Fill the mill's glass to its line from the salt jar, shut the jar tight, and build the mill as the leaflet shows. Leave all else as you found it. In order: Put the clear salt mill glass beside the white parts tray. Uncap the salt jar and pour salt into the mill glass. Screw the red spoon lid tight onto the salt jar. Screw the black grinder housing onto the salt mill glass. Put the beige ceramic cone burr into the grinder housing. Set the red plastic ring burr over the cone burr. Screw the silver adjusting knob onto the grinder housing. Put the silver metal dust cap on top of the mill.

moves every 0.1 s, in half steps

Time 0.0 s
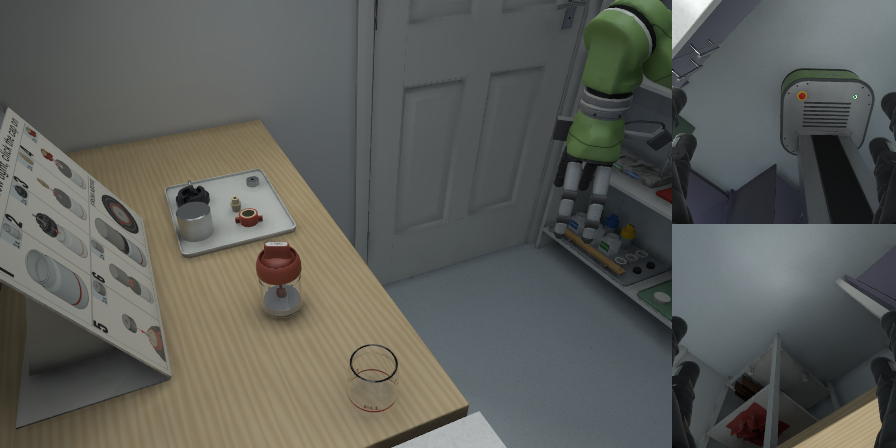C535 R588605410500600500467500406126t518426647i518574647m482574647r482426647e662558397 L590601320500600500533500594126t518574647i518426647m482426647r482574647e660566300

R502498499 L502498499
B501499501
B502495504
L503500501 B504490508
B506484512
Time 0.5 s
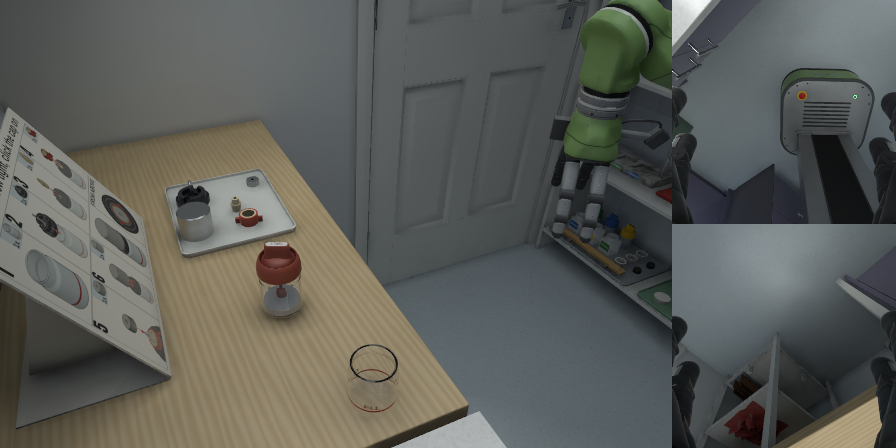C535 R587604410500600500468500405126t518426647i518574647m482574647r482426647e662558399 L590601320500600500532500595126t518574647i518426647m482426647r482574647e660566302

B509480515
B511475519
B513470523
B515465527
B518461530
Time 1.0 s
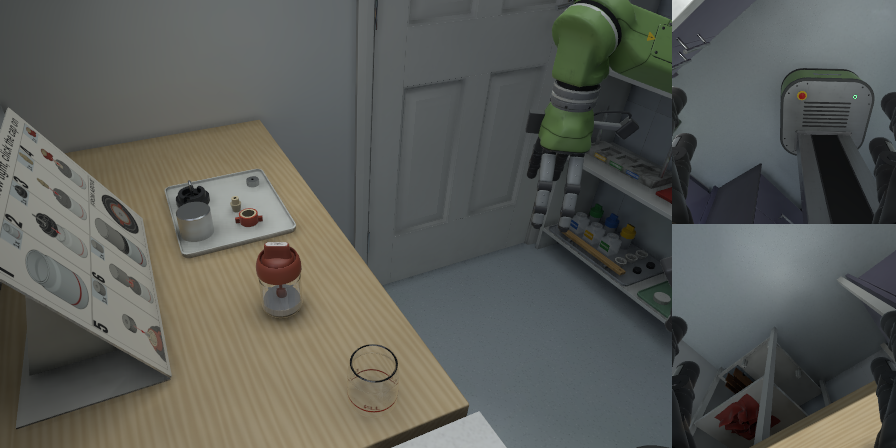C535 R580604418500600500476500403126t518426647i518574647m482574647r482426647e656558411 L590601328500600500524500597126t518574647i518426647m482426647r482574647e661566314

B520457533
B521453536
B523450539
B525446542
B526443544
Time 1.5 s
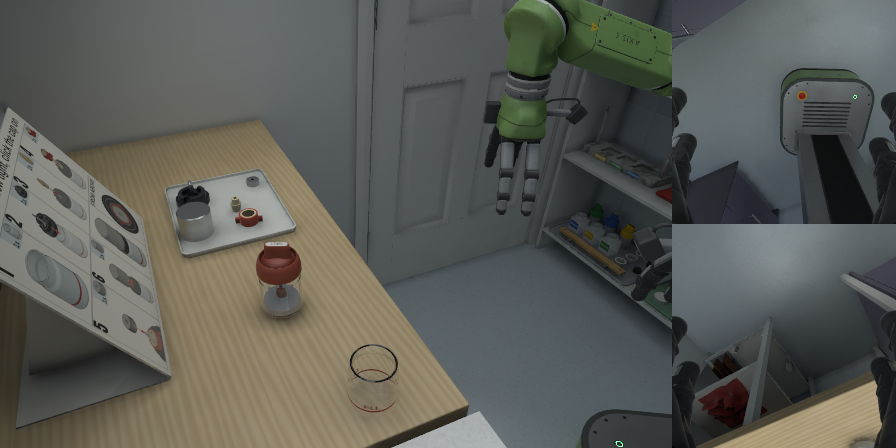C535 R566604428500600500490500401126t518426647i518574647m482574647r482426647e642558432 L589601341500600500510500599126t518574647i518426647m482426647r482574647e661566336

B527440547
B529439548
B530436550
B531434552
R501500502 B532433553
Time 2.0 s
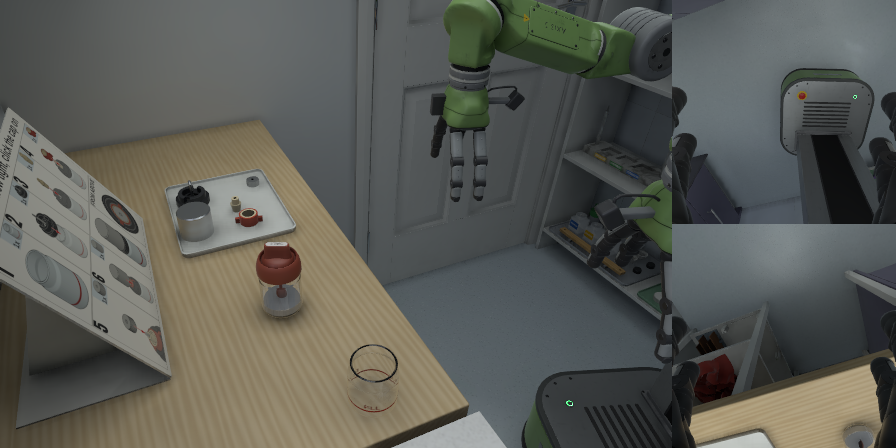C535 R546604438500600500508500400126t518426647i518574647m482574647r482426647e622558455 L585601357500600500492500600126t518574647i518426647m482426647r482574647e657566365

B532432553
B533431554
B533431554
B533431554
B532431554
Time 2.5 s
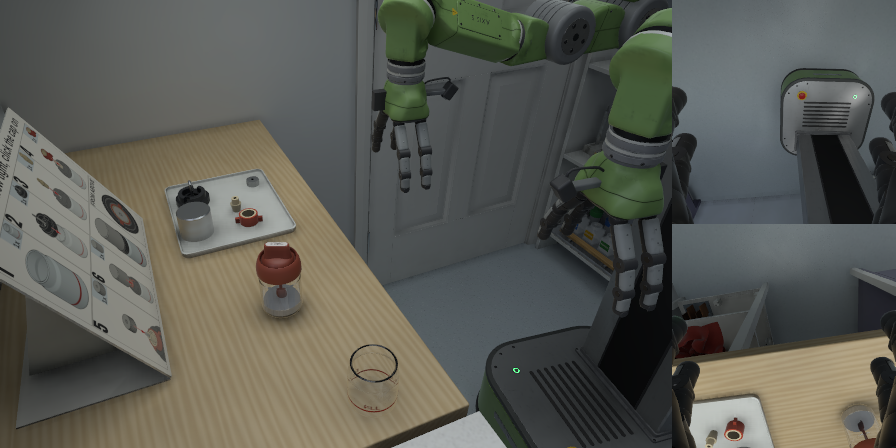C535 R523605445500600500528500404126t518426647i518574647m482574647r482426647e594558477 L577601373500600500472500596126t518574647i518426647m482426647r482574647e647566395

B532432553
B531434552
B531435551
B530436550
B528439547
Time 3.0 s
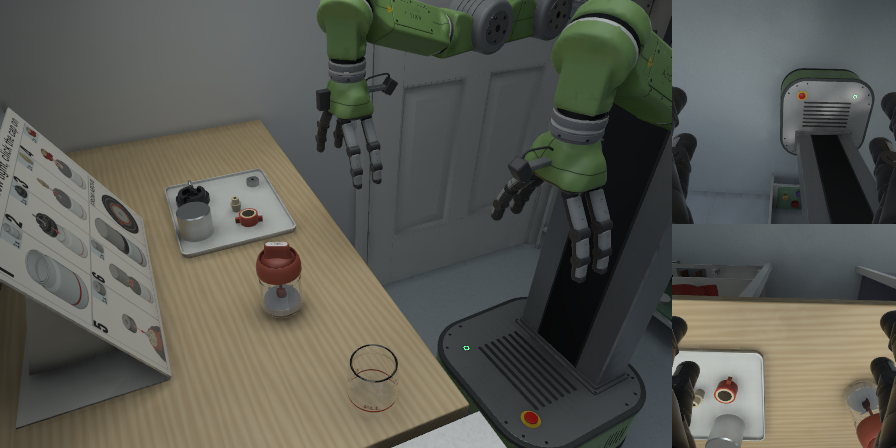C535 R500605448500600500546500411126t518426647i518574647m482574647r482426647e564558492 L567601387500600500454500589126t518574647i518426647m482426647r482574647e631566421

B527442545
B526445543
B524447541
B522451538
B520455535
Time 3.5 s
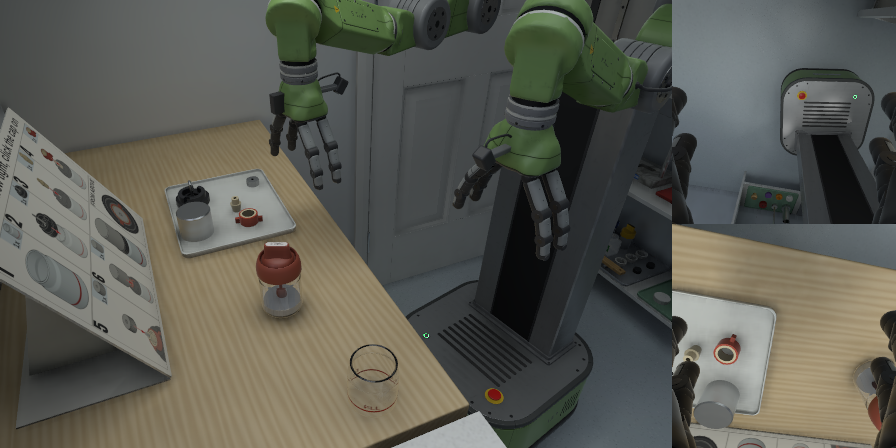C535 R482605446500600500558500419126t518426647i518574647m482574647r482426647e537558500 L557601396500600500441500581126t518574647i518426647m482426647r482574647e615566441

B518459532
B517463529
B515468525
B512472521
B510477518
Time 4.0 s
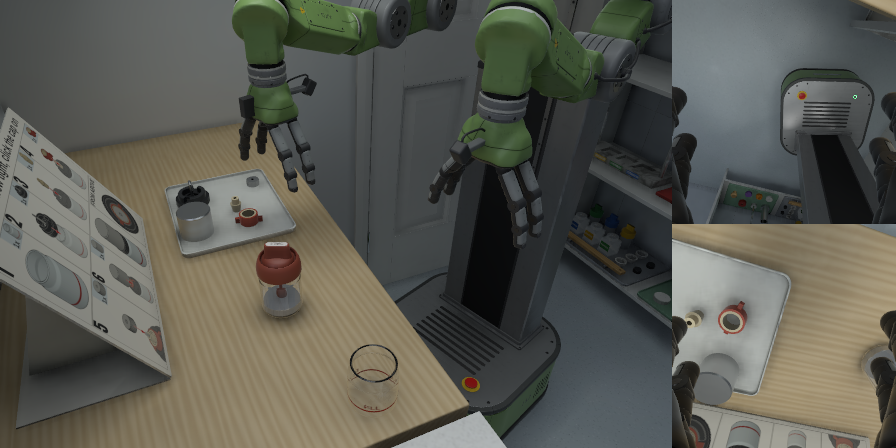C535 R470605444500600500566500425126t518426647i518574647m482574647r482426647e519558502 L550601401500600500434500575126t518574647i518426647m482426647r482574647e603566452

B508482514
B505487510
B503492506
hold
hold
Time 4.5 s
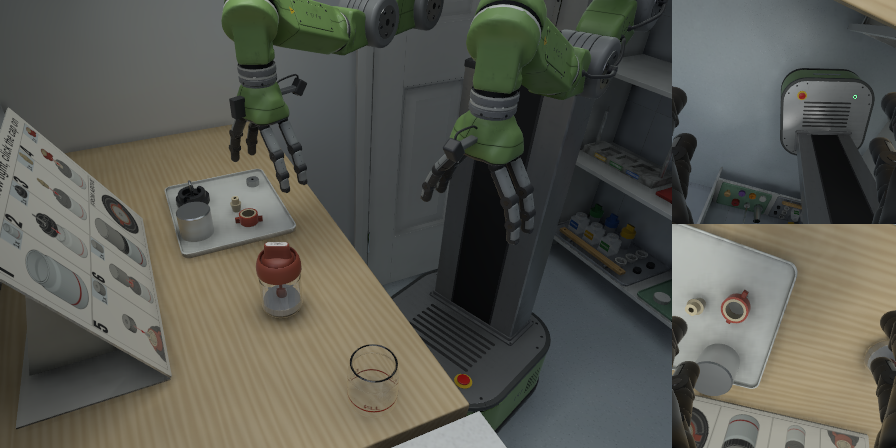C535 R468605443500600500568500427126t518426647i518574647m482574647r482426647e514558503 L549601403500600500432500573126t518574647i518426647m482426647r482574647e598566455

L500500496t500499500i500501500m500501500r500499500
L481506482t500494500i500506500m500506500r500494500
L459514465496498502500t500488500i500512500m500512500r500488500
L440524451477490512500t500489500i500511500m500511500r500489500
L434530447455480523500t500491500i500511500m500511500r500489500
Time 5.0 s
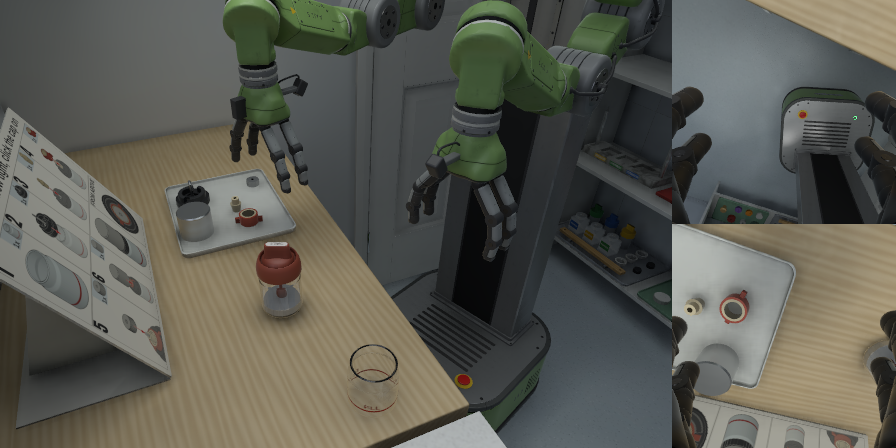C535 R468605443500600500568500427126t518426647i518574647m482574647r482426647e514558503 L539606394495599490428504570107t518562647i518438647m482438647r482562647e593570450

L441532453442474533500t500494500i500511500m500511500r500489500e524576536
L451532460436474540500t500495500i500504500m500504500r500496500
L457534460432474544500t500495500i500504500m500504500r500496500
L456536458433476548500t500501500i500505500m500505500r500495500
L455542450438480548500t500492501i500522499m500522499r500478499
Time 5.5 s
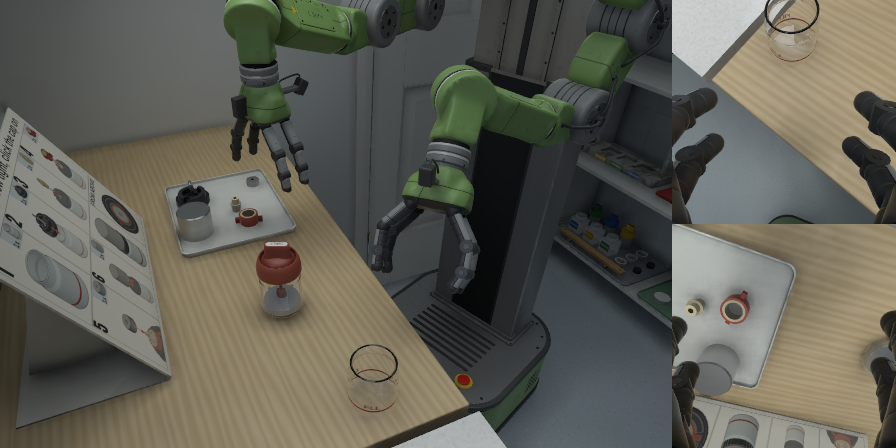C535 R468604443500600500568500427126t518426647i518574647m482574647r482426647e514558503 L525615380473573437411506546091t518556647i518449647m482449647r482551647e603588460

L455546445445486545500t500499500i500501500m500501500r500499500
L464540450465494530500t500494500i500504500m500504500r500496500
L475530461484500513500t500501499i500490500m500490500r500510500
L490514476
L499504492
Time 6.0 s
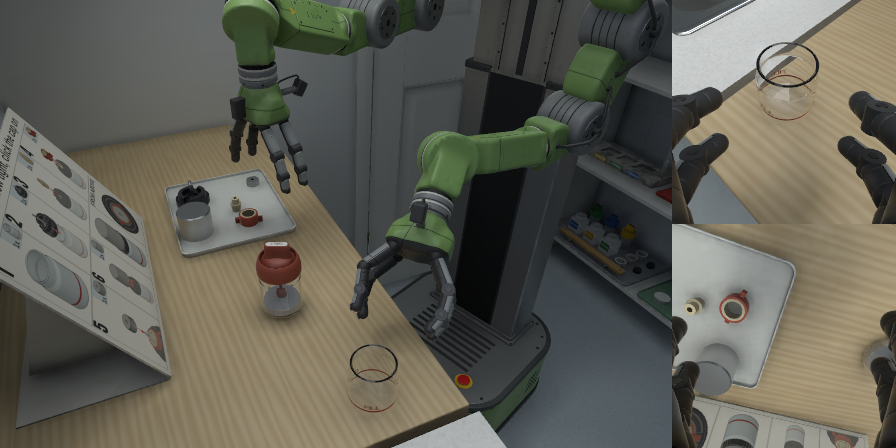C535 R468605443500600500568500427126t518426647i518574647m482574647r482426647e514558503 L518622369465553423409500541086t518552647i518449647m482449647r482551647e604593461

hold
hold
hold
hold
L492508486
L485520469
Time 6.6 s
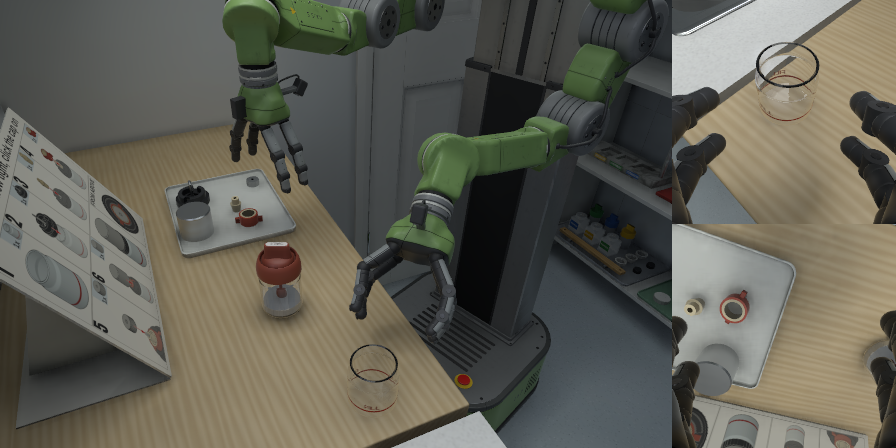C535 R468605443500600500568500427126t518426647i518574647m482574647r482426647e514558503 L517623368465553423409500541088t518552647i518448647m482448647r482552647e603594460

L481524460
L481526460
L480526463
L483524464
L484522468
